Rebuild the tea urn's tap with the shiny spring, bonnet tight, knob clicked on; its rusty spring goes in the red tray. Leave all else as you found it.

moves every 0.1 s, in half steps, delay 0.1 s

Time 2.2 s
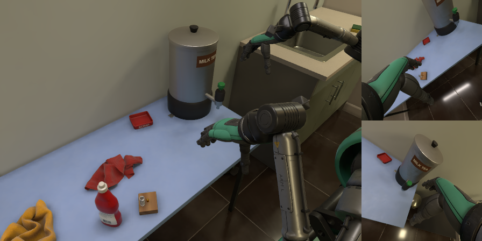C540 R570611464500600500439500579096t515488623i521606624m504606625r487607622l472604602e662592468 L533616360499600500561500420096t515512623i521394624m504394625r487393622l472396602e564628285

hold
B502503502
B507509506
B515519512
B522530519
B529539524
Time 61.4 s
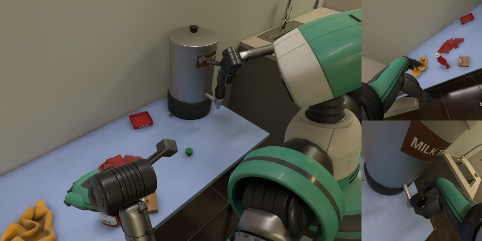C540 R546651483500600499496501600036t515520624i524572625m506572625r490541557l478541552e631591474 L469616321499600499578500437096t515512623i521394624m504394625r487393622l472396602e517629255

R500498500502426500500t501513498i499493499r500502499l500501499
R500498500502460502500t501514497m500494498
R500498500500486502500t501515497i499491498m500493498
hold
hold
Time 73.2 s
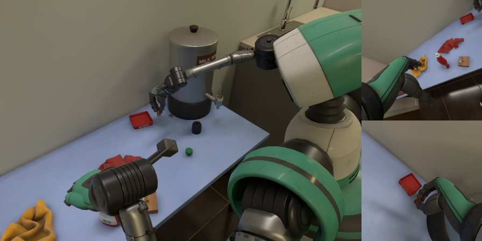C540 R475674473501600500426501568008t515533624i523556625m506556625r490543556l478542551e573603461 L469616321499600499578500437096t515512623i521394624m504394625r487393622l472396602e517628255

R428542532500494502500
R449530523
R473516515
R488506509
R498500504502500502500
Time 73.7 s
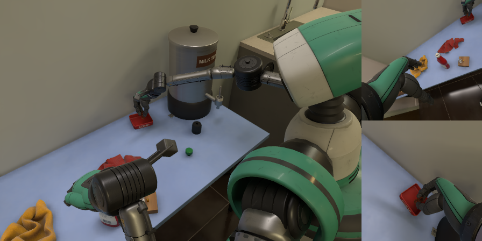C540 R461682479501600499424501565008t515533624i523556625m506556625r490543556l478542551e561612449 L469616321499600499578500437096t515512623i521394624m504394625r487393622l472396602e517628255

hold
hold
hold
hold
R500502500
R500506500
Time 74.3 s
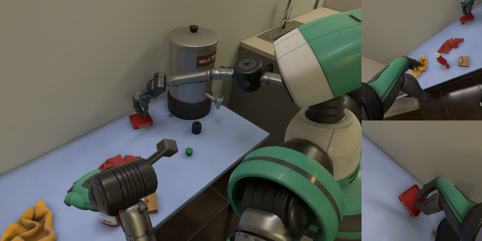C540 R461682479500600500424500565008t515533624i523556625m506556625r490543556l478542551e561612449 L469616321499600499578500437096t515512623i521394624m504394625r487393622l472396602e517628255

R500510500
R500510500
R500512500
R500512500
R502512500
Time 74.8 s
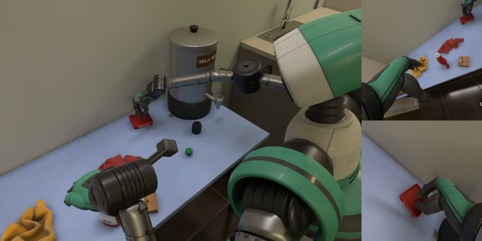C540 R461685479500600500424500565008t515533624i523556625m506556625r490543556l478542551e561614448 L469616321499600499578500437096t515512623i521394624m504394625r487393622l472396602e517628255

R502510500
R500510500
R500510500
R500510500
R500510500
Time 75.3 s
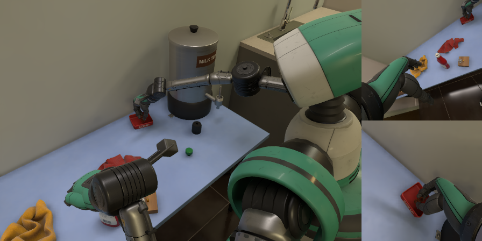C540 R461688479501600500424500565008t515533624i523556625m506556625r490543556l478542551e560615447 L469616321499600499578500437096t515512623i521394624m504394625r487393622l472396602e517628255

R500512500
R500512500
R500512500
R502498500
hold
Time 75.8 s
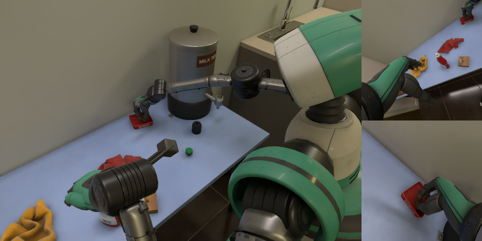C540 R461690479500600500424500565008t515533624i523556625m506556625r490543556l478542551e560617446 L469616321499600499578500437096t515512623i521394624m504394625r487393622l472396602e517628255

hold
hold
hold
hold
R500500500t500507498i500496499m500497499
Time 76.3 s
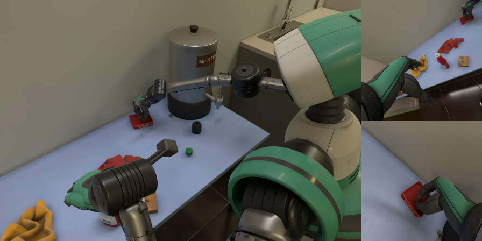C540 R461690479500600500424500565008t515533624i523556625m506556625r490543556l478542551e560616446 L469616321499600499578500437096t515512623i521394624m504394625r487393622l472396602e517628255

R500500500500502500500t500502500i500499500m500499500
Rt500499500i500501500m500501500
Rt500499500i499502500m500501500
Rt500498500i499502500m500502500
R500498500t500498500i500503500m500503500
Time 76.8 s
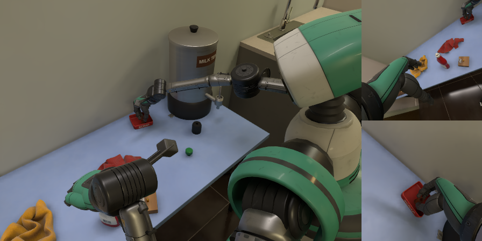C540 R461690479500600500425500566012t515530624i523558626m506558625r490543556l478542551e560616446 L469616321499600499578500437096t515512623i521394624m504394625r487393622l472396602e517628255

R500488498500498500500t500494500i500508500m500509500r500499502l500499501
R500474498t500495500r500497503l500500503
R502460496t500498500r500498506l500499503
R503456488i501502500r500499504l501498506
R504464468
